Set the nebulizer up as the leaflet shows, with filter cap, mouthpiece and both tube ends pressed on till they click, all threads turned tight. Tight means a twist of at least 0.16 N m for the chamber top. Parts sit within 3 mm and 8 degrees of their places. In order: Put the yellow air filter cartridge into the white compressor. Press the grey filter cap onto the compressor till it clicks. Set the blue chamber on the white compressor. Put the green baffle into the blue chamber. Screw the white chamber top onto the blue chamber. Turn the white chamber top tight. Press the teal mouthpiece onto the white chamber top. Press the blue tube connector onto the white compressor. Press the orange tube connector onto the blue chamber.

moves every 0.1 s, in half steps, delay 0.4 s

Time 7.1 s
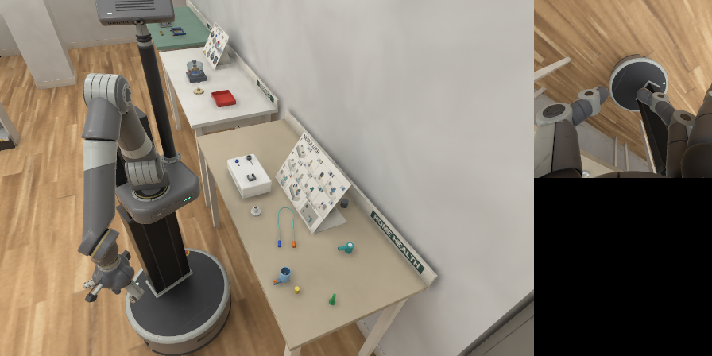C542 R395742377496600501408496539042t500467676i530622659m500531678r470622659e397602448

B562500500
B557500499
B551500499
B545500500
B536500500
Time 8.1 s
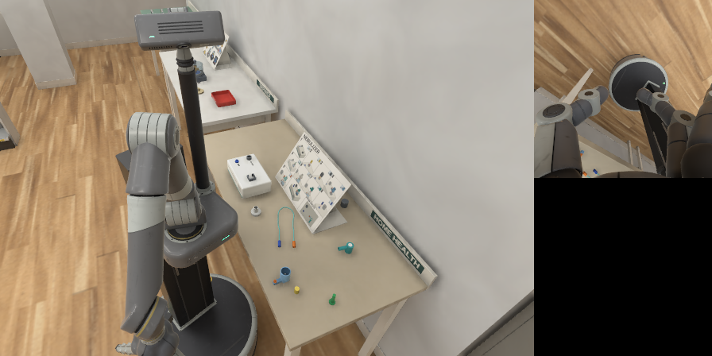C542 R436742331496600502408496539042t500467676i530622659m500531678r470622659e439602401

B500500521
R504500501 B500500529
B500500536
B500500543
B500500550
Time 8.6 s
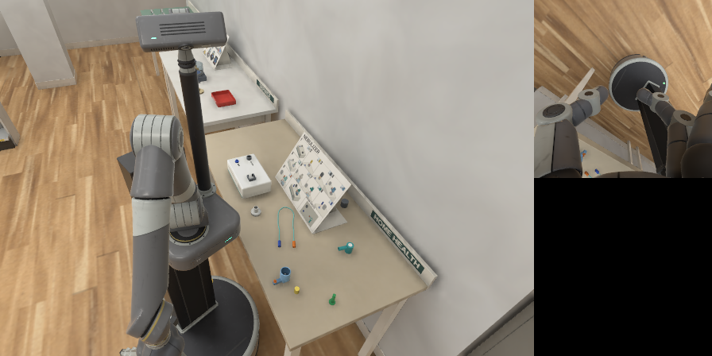C542 R440742330496600501407496537042t500467676i530622659m500531678r470622659e443602398

B500500557
B500500562
R502500501 B500500567
B500500572
B500500575
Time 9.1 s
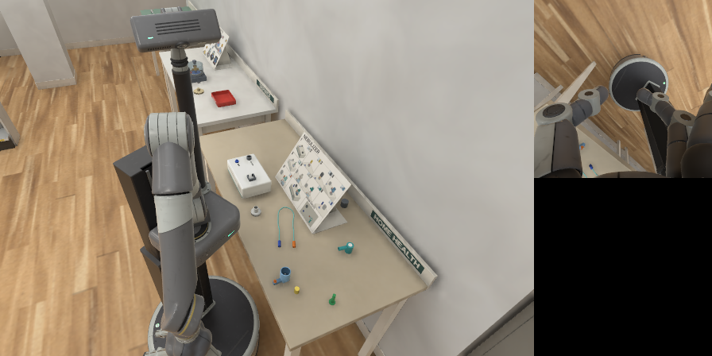C542 R458742334496600501402496521042t500467676i530622659m500531678r470622659e449602401

B500500577
B500500579
B500500580
B500500580
B500500580
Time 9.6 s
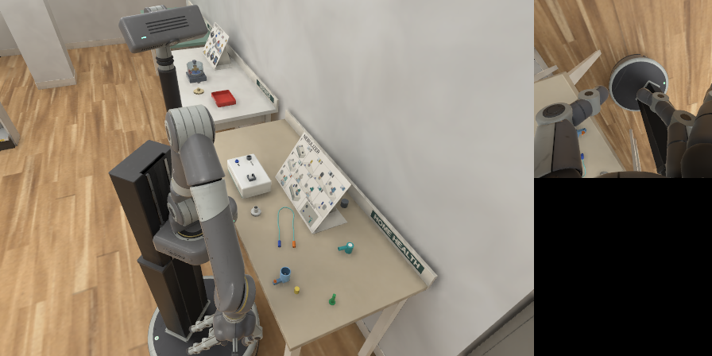C542 R486742346496600500400496494042t500467676i530622659m500531678r470622659e459602408

B500500578
B500500575
B500500571
B500500568
B500500563
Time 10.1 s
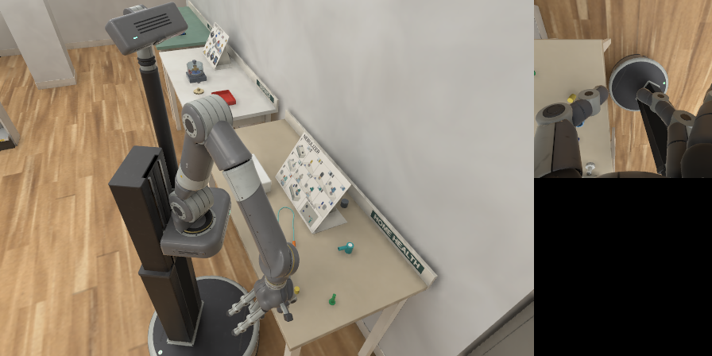C542 R513742369496600498407496463042t500467676i530622659m500531678r470622659e467602419

B500500557
B500500551
R500500498 B500500544
B500500537
B500500529
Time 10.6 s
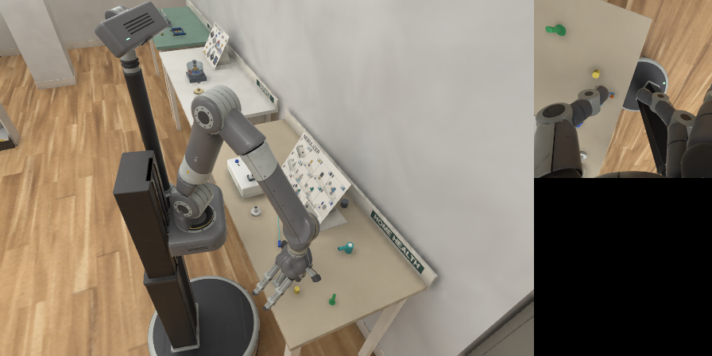C542 R528742394497600497420496440042t500467676i530622659m500531678r470622659e472602431

B500500521
B500500513
R500500498
hold
hold
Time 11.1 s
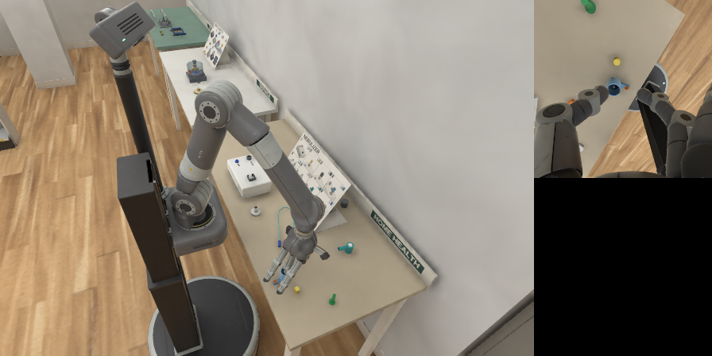C542 R534742408497600497429496430042t500467676i530622659m500531678r470622659e473602438

hold
hold
R502512500500490500500
R504530498500478500500
R506554495500462500500
R507572493500450500500
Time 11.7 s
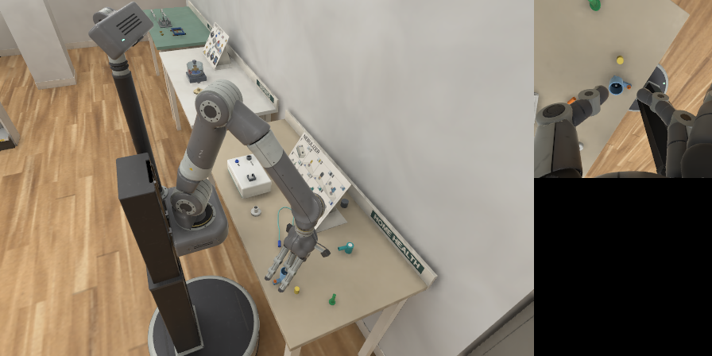C542 R535742410497600497431496428042t500467676i530622659m500531678r470622659e473602439

R508580495500450500500
R508576495500460500500
R506564495500474498500
R504550498500488498500
R502534500500496498500
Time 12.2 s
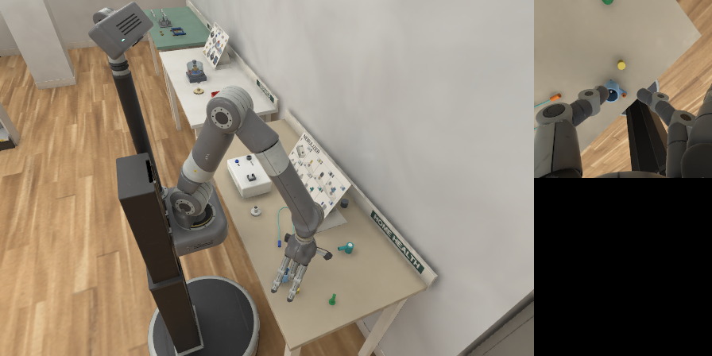C542 R536753409498600496453496412042t500467676i530622659m500531678r470622659e482606436

R502520500
R500510500
hold
hold
hold
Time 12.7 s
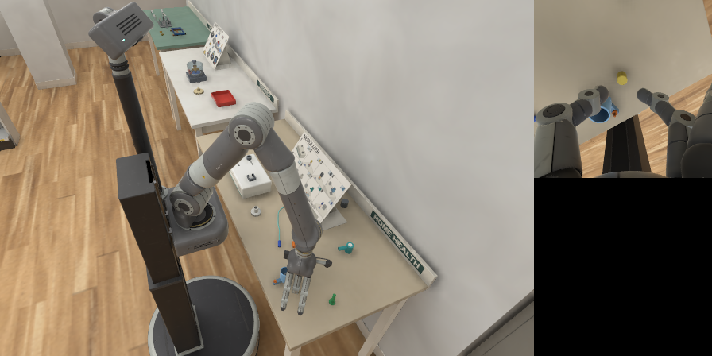C542 R538769408499600496474496404042t500467676i530622659m500531678r470622659e495614431

R500508500t500505500i500502498m500495500r500502498
R502516498
R502526498m500495500
R502530500t500505500m500495500
R500530500t500504500m500495500
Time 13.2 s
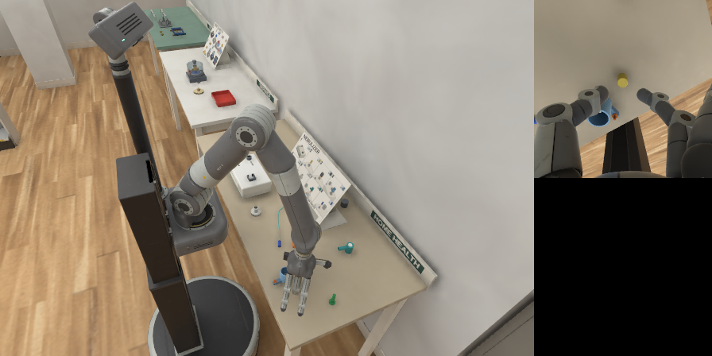C542 R538771408499600496474496404041t500467676i530622659m500531678r470622659e495615430

R500528500498500500500t500504500m500495500
R500522500t500504500m500495500
R500514500t500504500m500495500
Rt500504500m500495500
Rt500504500m500495500
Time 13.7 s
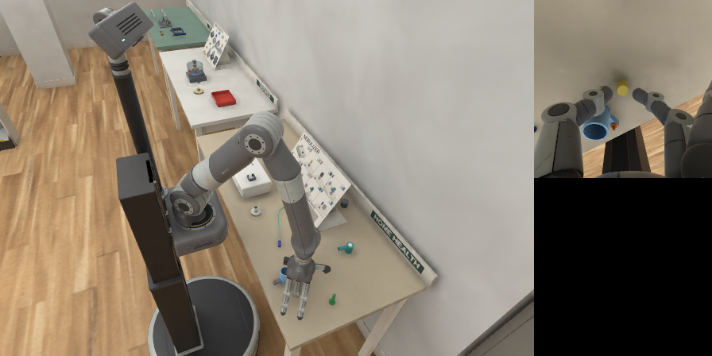C542 R538778408499600496474496404027t500473676i530622660m500524678r470621660e501619428

Rt500504500m500494500
R500500500t500503499m500493497
Rt500511496i500499500m500482492r500499500
Rt500518492i500496503m500472485r500496503
R500498500t500520491i500493506m500470485r500493506
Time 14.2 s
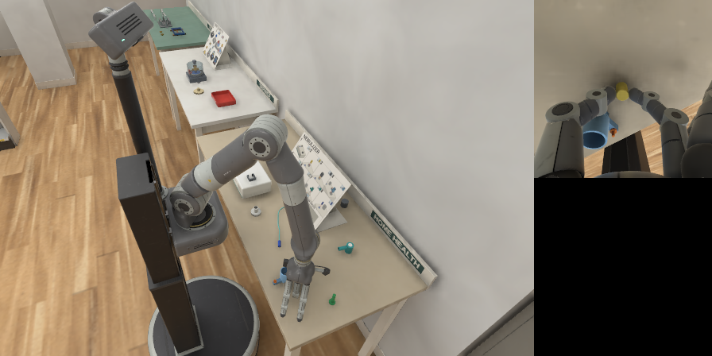C542 R538781408499600495474495404017t500478676i530621660m500518679r470621660e504621428

R500482500t500521491i500494505m500470485r500494505
R500462500i500495503r500495503
R500436502t500520492i500496503r500496503e451460509
R499412508i500497502r500497502
R495398531500496500500
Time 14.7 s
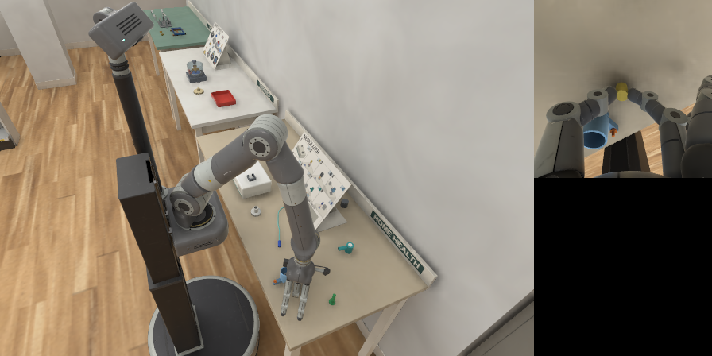C542 R538781408499600496474495404013t500479675i530614666m500516677r470614666e504621428

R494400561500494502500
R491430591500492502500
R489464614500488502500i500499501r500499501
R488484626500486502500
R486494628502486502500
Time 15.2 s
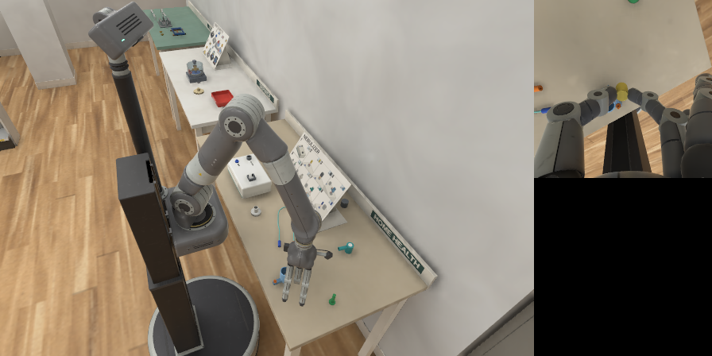C542 R537758413500600495475495403013t500480675i530608670m500516677r470608670e488609434

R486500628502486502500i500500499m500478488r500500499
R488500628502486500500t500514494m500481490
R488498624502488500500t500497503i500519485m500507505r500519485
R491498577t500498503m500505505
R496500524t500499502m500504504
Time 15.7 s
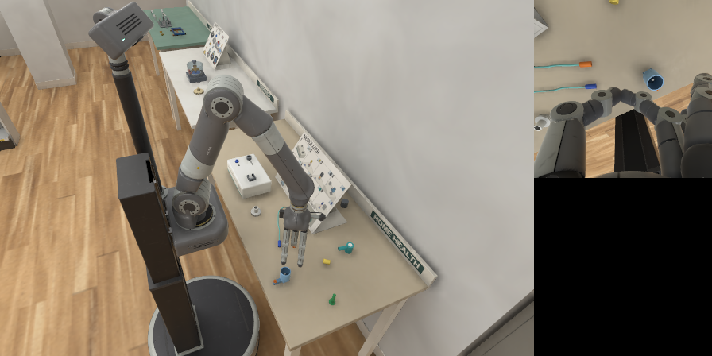C542 R534751445500600495487495401000t500487673i530606672m500504673r470606672e475603447

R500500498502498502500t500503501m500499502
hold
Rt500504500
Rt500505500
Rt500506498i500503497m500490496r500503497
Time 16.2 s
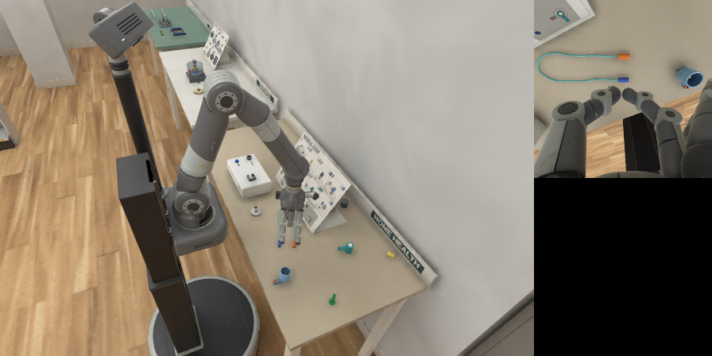C542 R532750466500600495494495400001t500485675i530620661m500509678r470620661e474603454

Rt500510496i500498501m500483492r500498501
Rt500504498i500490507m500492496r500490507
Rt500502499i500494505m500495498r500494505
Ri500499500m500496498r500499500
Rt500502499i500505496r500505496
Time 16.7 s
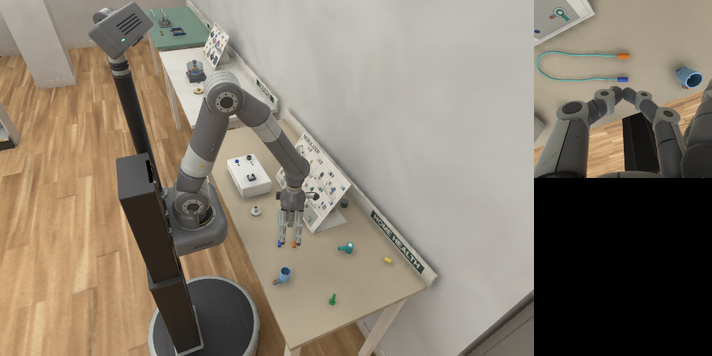C542 R532750466499600496494496400000t500488676i530620661m500507678r470620661e474603454

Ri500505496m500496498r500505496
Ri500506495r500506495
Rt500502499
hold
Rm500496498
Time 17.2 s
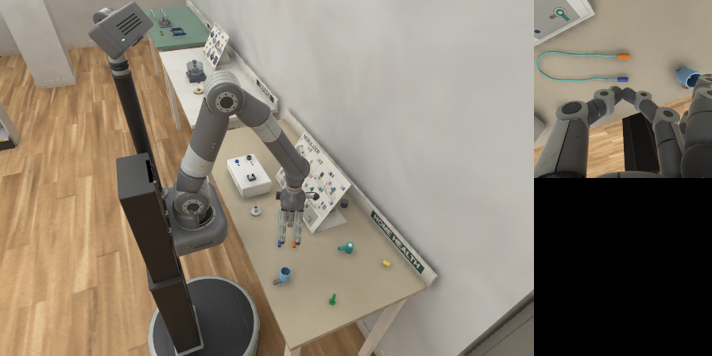C542 R532750466499600496494496400000t500488676i530610669m500507678r470610669e474603454

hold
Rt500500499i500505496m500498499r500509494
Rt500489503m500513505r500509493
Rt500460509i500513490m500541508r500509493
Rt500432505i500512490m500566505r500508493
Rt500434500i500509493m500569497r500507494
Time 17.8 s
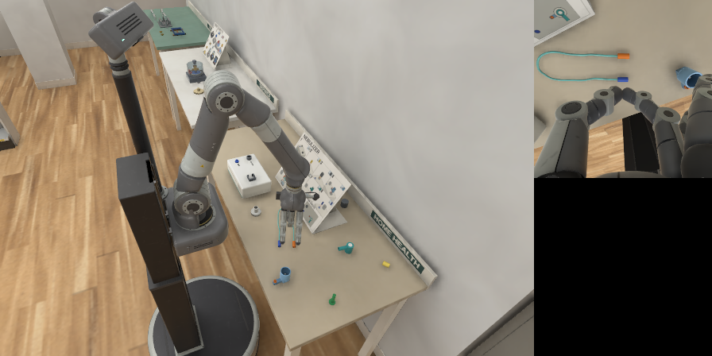C542 R532750466499600496494496400000t500488676i530610669m500507678r470610669e474603454

Rt500455495i500505496
Rt500473491i500505496m500526492r500504496
Rt500484493i500505496r500502498
Rt500491495i500504496m500504497
R504500500500502500500t500502498m500495499
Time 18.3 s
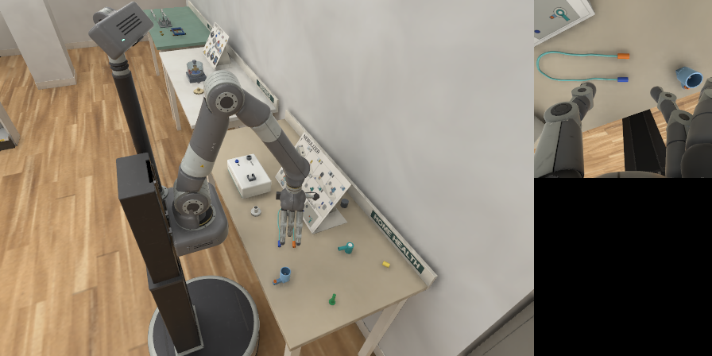C542 R532750466499600496494496400108t500434685i530618663m500565686r470621660e474603454

R516498496500506500500t500511499m500488500r500502498
R533496491500512500500m500488500
R557492484500522500500t500510499m500489499
R580490478500530500500t500508499m500489499
R600488472500538500500t500508500m500489500
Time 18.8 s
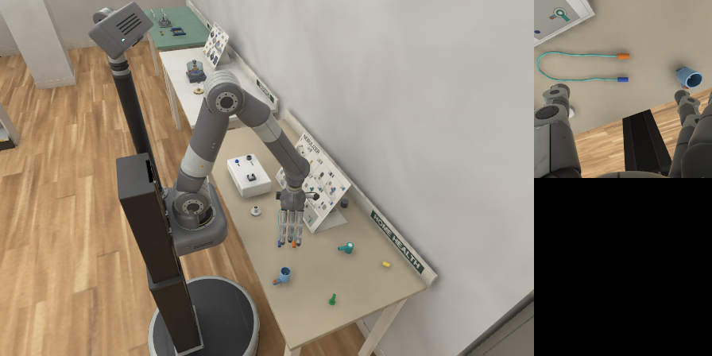C542 R532750466499600496494496400152t500409676i530623658m500589678r470623659e474603454

R610488469500542500500t500507500m500487500
R616486469500544498500t500507500m500487500
R616486469500544498500t500507500m500488500
R614486469500544498500t500508500m500488500
R614486469500544498500t500508499m500487499
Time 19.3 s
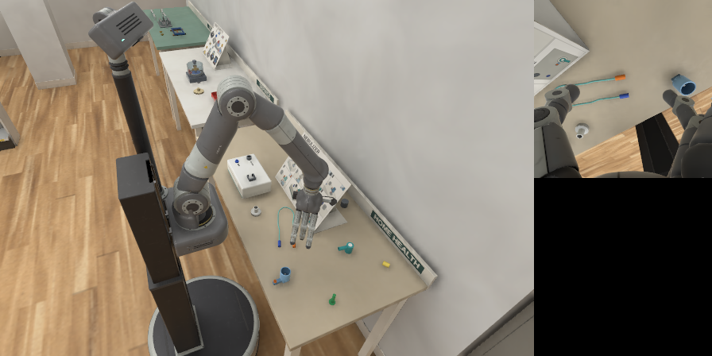C542 R550748461498600496470495405123t500424676i530624657m500570678r470622660e484607454

R616486469500544498500t500509500m500488495e566554494
R612486469500542498500t500510500m500488490
R604488472502538498500t500510500m500486484
R592488477502534496500t500510500m500489487
R578490478500530496500t500510500m500497493
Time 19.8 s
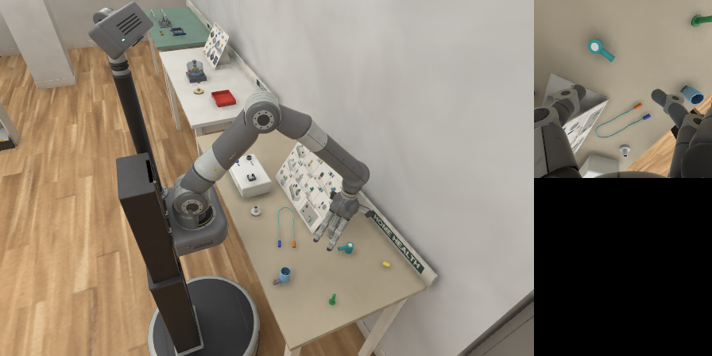C542 R583744452496600497432495426095t500434676i530625657m500551678r470622660e503619456

R567492484500526498500t500511493m500498497
R555494485500520498500t500512489
R543494488500514496500t500512485m500498499
R527496491500510496500t500512488
R516496496500506498500t500508498i500497502m500493498r500501499
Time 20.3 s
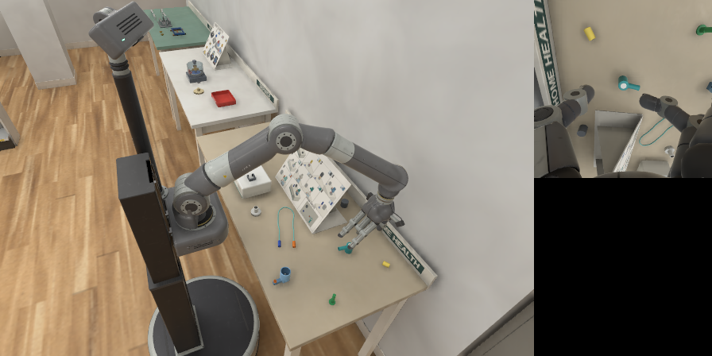C542 R610740445496600498411496455063t500447676i530625657m500533661r470622660e520637454

R508500499t500498502i500501500m500499500r500503497
Rt500499498
Rt500500496i500502499m500503501
Rt500503495
R502502500498498500500t500501500i500498502m500495498r500503498
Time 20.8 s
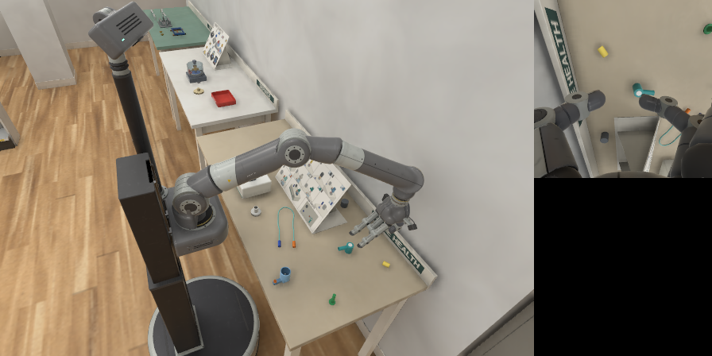C542 R620739442496600499405496468043t500465661i530624657m500531660r470622660e527648452

R506514499494492499500t500501499i500499501m500501500r500504497
R512530499485480495500t500501500m500501500
R520554500475464490500m500503501
R528572499468452485500
R532582497466446479500
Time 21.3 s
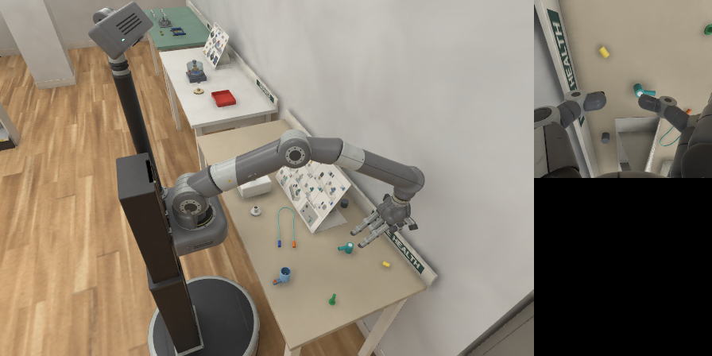C542 R621739442497600498405496468042t500465658i530625657m500531660r470621660e527648452

R530584495465446475500
R526580496469452475500e496506539
R522574498478460478500e499512528
R514562497486472483500
R506550499493484489500
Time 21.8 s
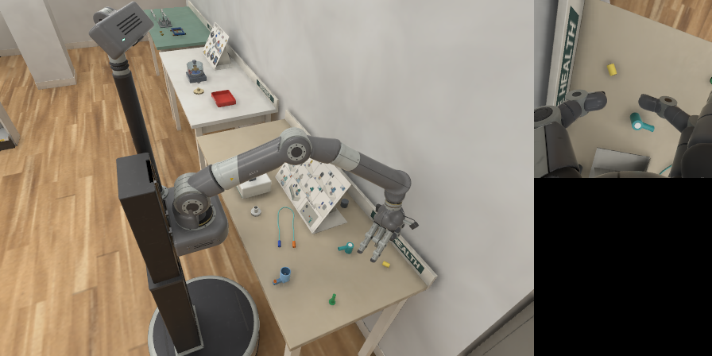C542 R626753441509597479419495441042t500466658i530625657m500531660r470623658e528651461

R502534500
R500520500
R500508498
hold
R500500500
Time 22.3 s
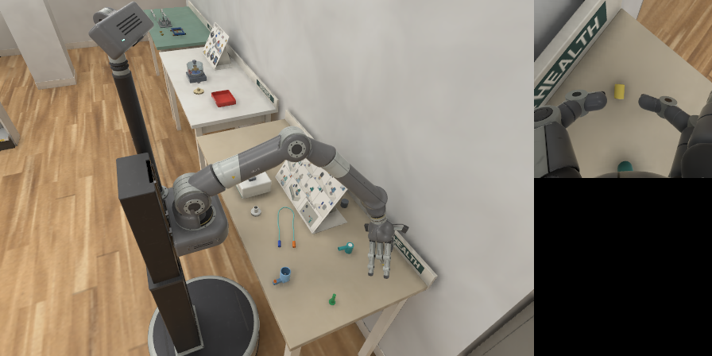C542 R633774440536587468445492417042t500466658i530625657m500531660r470623658e528656469

hold
R500502500t500506500m500495500
R500510500
R500518500498502498500
R502528500498504498500t500504500m500495500
R502532500m500495500
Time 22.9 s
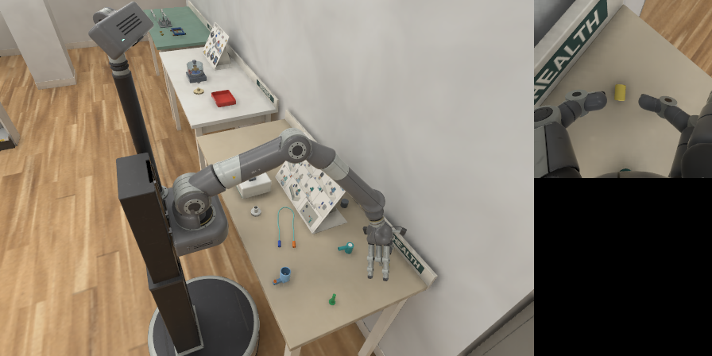C542 R633777439537587468446492416042t500466658i530625657m500531660r470623658e529657469

R500534496500502500500t500502500m500495500
R500530498t500503499m500495500
R500522500t500504499m500495500
R500512502m500495500
R498506500t500504500m500495500
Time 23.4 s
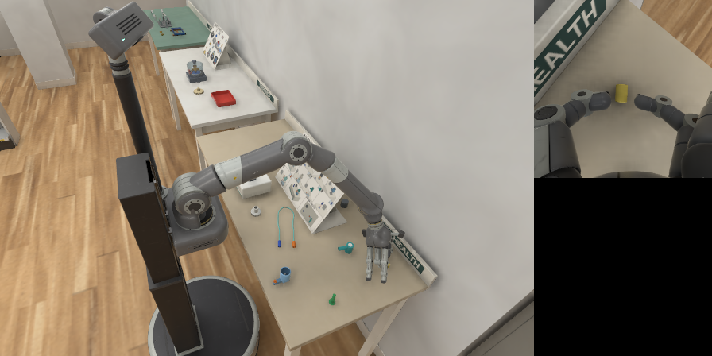C542 R633783439537586466444492417029t500472658i530625657m500525660r470623658e530662471

Rt500504500m500495500
Rt500504500m500495500
Rt500499500m500499500
Rt500505497i500498502m500490494r500499501
Rt500511493i500494505m500481488r500495504
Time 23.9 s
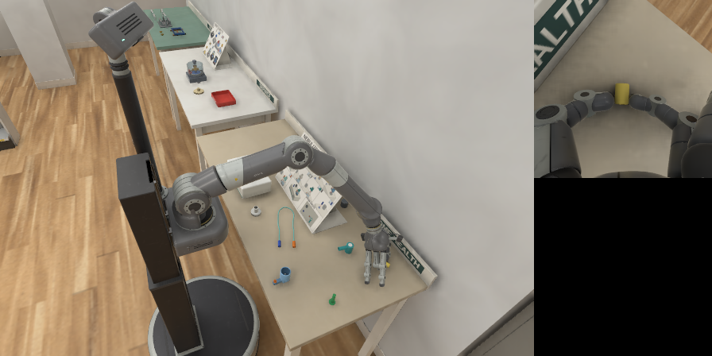C542 R633788439537586466444492418018t500476658i530625657m500518660r470623658e531666472

Rt500515491i500491508m500476484r500492507
Ri500491507m500478486r500491507
R502496500t500516492i500492506m500476485
R502484502i500492506r500492506
R498464500i500492505r500492506
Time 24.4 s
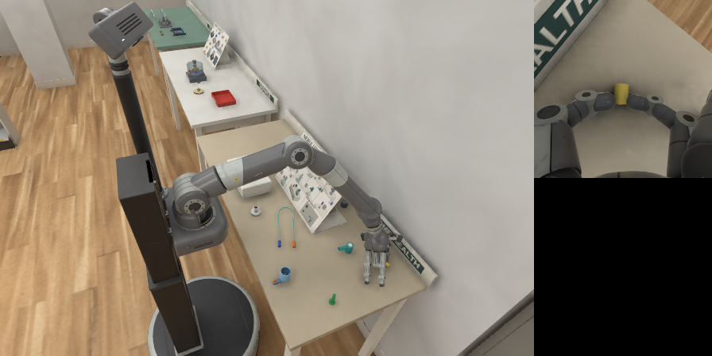C542 R633788439537586466444492418013t500478657i530623659m500514659r470622659e531666472

R486434499498496502500t500514493i500492505m500478487r500492505
R468416503497488506500t500510495i500494504m500482490r500492505
R434426506491476515500t500507496i500492504m500487493r500492505
R406442507488464521500t500509495i500494503m500484491r500492505e449402489
R393456512486458523500t500511495i500498501m500482490r500493504e443406489
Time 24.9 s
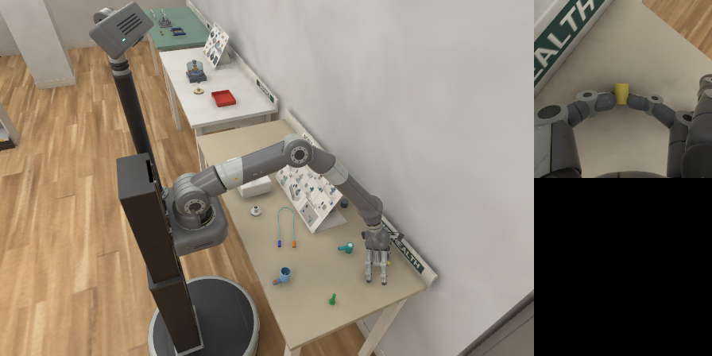C542 R633784439537586466444491418012t500479657i530610669m500515660r470613667e530663472

R387464517484456526500t500512494i500497501m500479488r500496502e440418498
R386470527482452524500t500514493m500477486e436428504
R389472533482450522500t500516491i500497501m500475484r500499500
R389474539484450522500i500497501r500498501
R392476545484450522500i500497501
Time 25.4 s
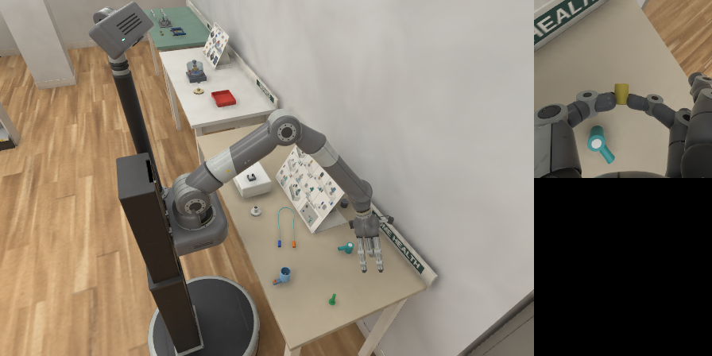C542 R614765441534588468470478407012t500479657i530600674m500515660r470601674e517638471

R397478554484448522500r500497501
R400480564484446522500
R402482570482444520500
R407484573480444520500r500498500
R413488581478444518500e450476503
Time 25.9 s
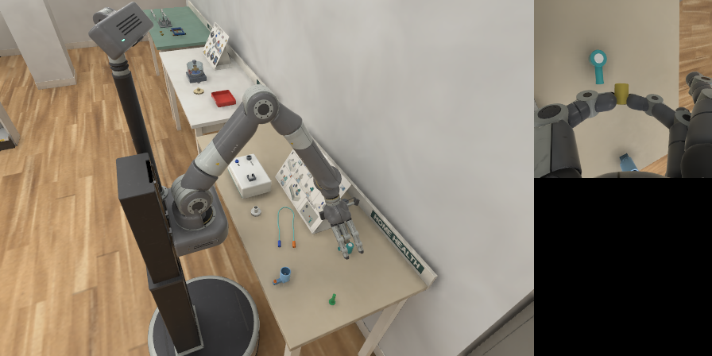C542 R583758451532590469521462410012t500479657i530596676m500514660r470598675e498619473

R418490586477444516500e457482510
R420494590473444515500e458490524
R425496596471444511500
R429498599469444507500
R433500601468446503500
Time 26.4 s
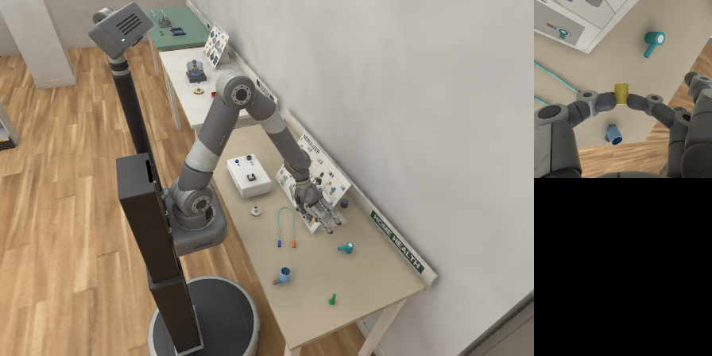C542 R556753471533590471570456443012t500479657i530595676m500514660r470594676e480609475

R438504602470446499500
R440504606469446495500t500514493m500477486
R442504606469448491500t500515492m500476485
R442506604471448489500t500515491m500475483
R444506604475448486500
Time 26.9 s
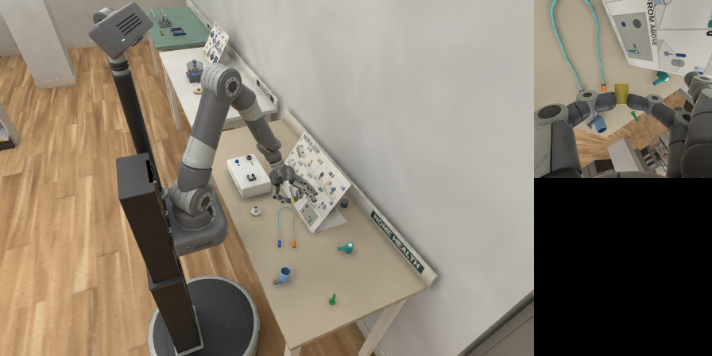C542 R536751497543584467589455501012t500479657i530595676m500514660r470594676e468609485

R446506604476448484500
R446506604476448484500
R446504606478448484500
R446502604478448484500
R443502600479448486500
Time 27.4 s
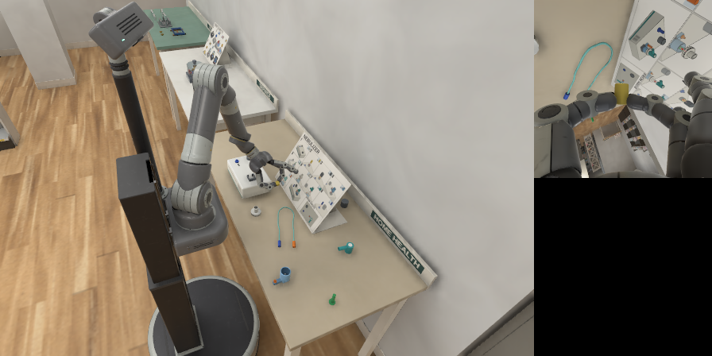C542 R520752527566570473570456557012t500479657i530595676m500514660r470594676e457617503

R443500600477448488500
R443496600477450490500
R443496596475452492500
R446498590473456493500
R451500579475462492500
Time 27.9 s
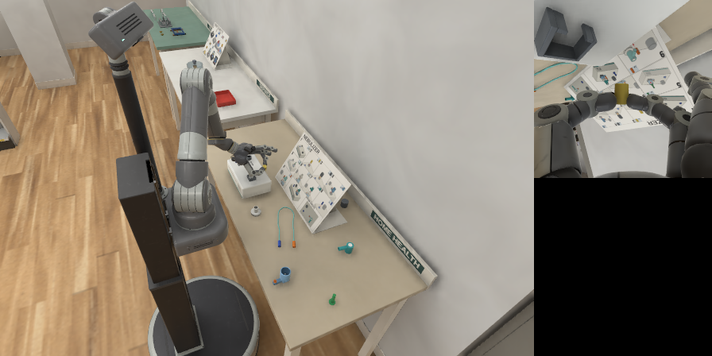C542 R505753557583555497526466591012t500479657i530595676m500514660r470594676e442626515

R458504568479466492500
R469514549483474494500
R479524532490484497500
R492526517496492498500
R498520504t500514493m500477486
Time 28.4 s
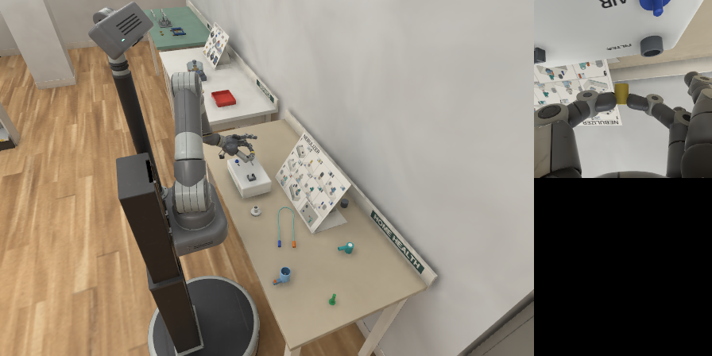C542 R490752584584551520482490598012t500479657i530595676m500514660r470594676e432631520

R500510498t500510495i500497501m500482490r500498502
Rt500507497i500496502m500487493r500496502
Ri500498501m500488493r500498501
Rr500500499
Ri500502499r500502499
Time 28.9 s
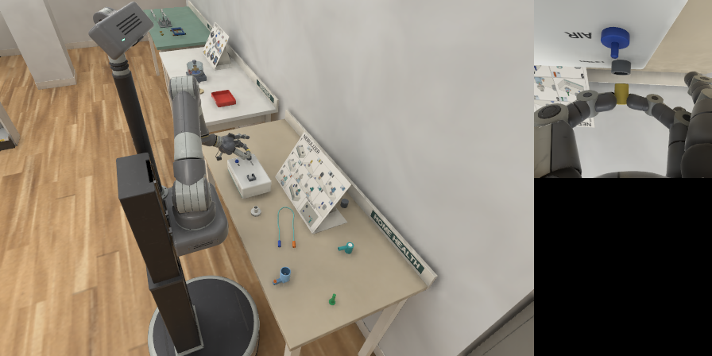C542 R485758592582550527469501595012t500479658i530595676m500514660r470594676e429637524

R502504500502500500500
R504508500504500498500
R504510500504500496500m500487492r500501500
R504508498t500508496i500501500m500486492
hold
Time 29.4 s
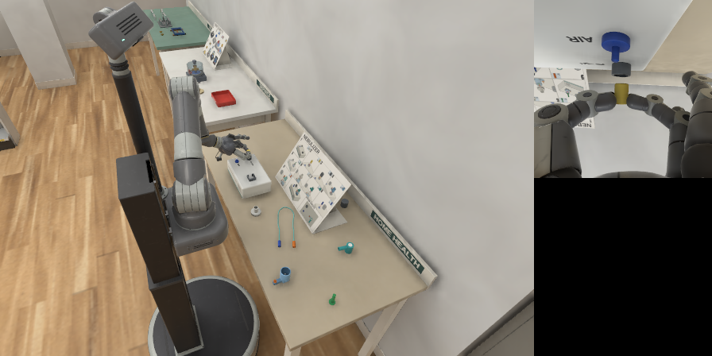C542 R485758592582550527469500595012t500479658i530593677m500514660r470593677e429637524

Rm500485492
hold
hold
R500500500
R502502500
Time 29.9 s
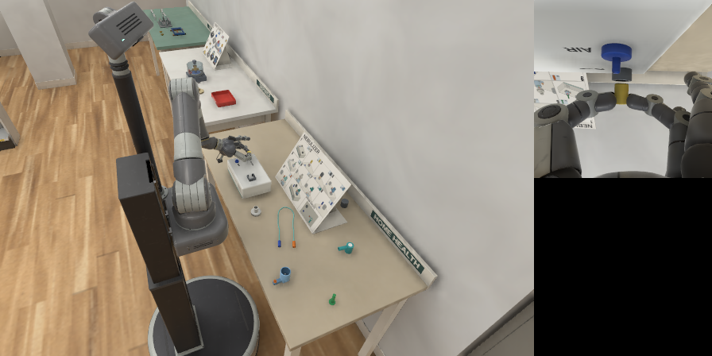C542 R486760592583548528469499595012t500479658i530595676m500514660r470594676e428640525

R502504500502500502500
R500508500
R500510500
R500512500
R500498500t500509496m500484491
R502492500
hold
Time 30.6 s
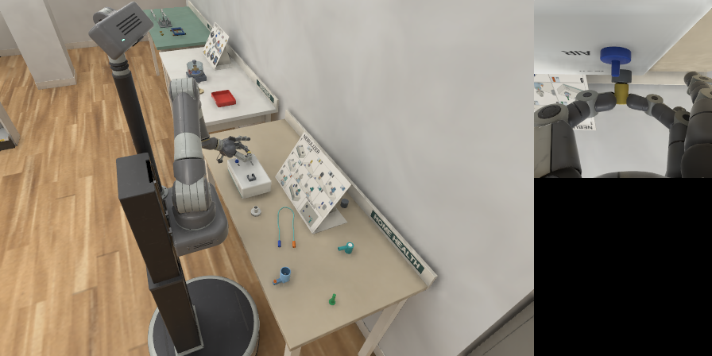C542 R486761592583548529469498595012t500479658i530595677m500514660r470594676e429640526

Rt500509495
hold
hold
R500496500
R500492500
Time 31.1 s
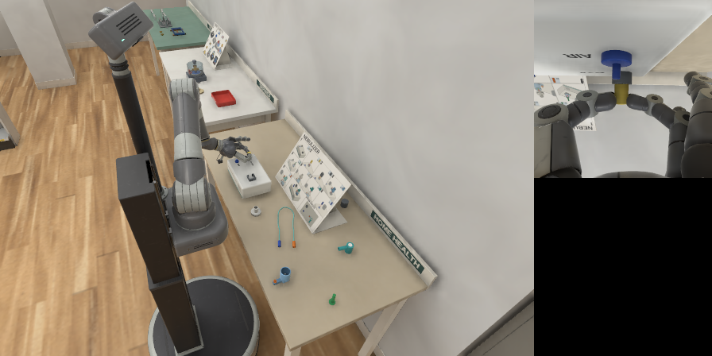C542 R486761592583548529469498595012t500479658i530595677m500514660r470594676e429640526

R500492500498500500500
hold
hold
hold
R500502500502500498500
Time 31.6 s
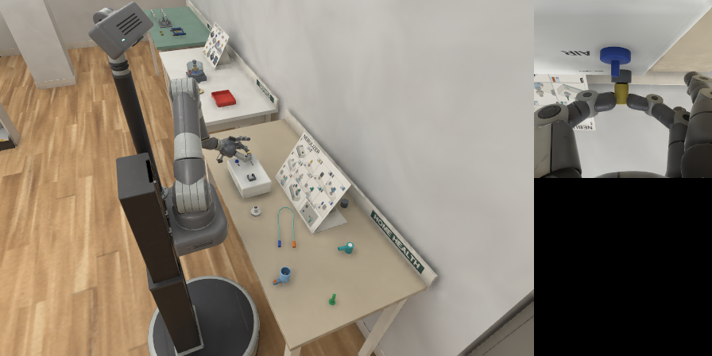C542 R486760592583548529469498595012t500479658i530595677m500514660r470594676e429640526

R500502498504500496500
R500504498504500496500
R500508498
R500512500502500498500
R500512500
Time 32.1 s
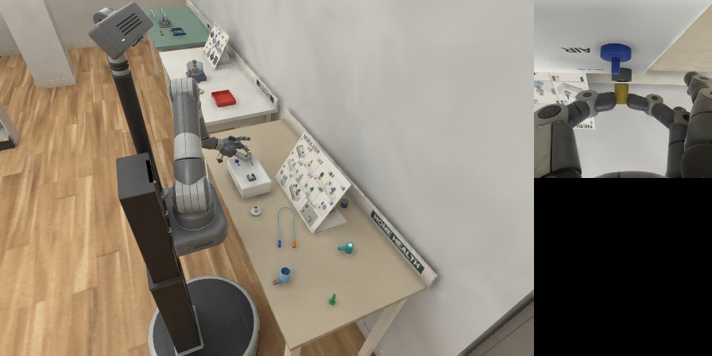C542 R486760592583548529469498595012t500479658i530595677m500514660r470594676e429640526

R502498500500500500500t500511495m500482489
R502490500
hold
hold
hold
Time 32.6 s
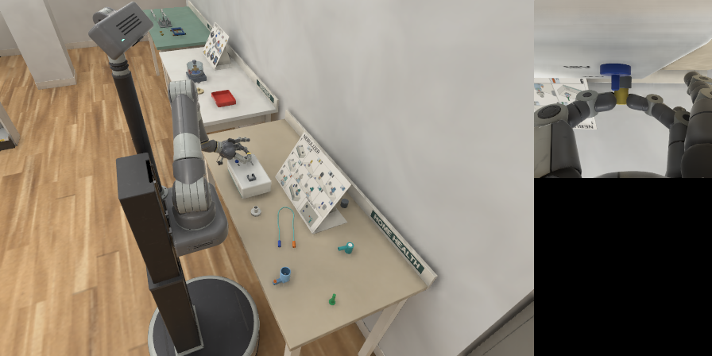C542 R486762592584545529468497595012t500479657i530595677m500514660r470594676e427643527

hold
R502496500
R502492500
R500492500
hold
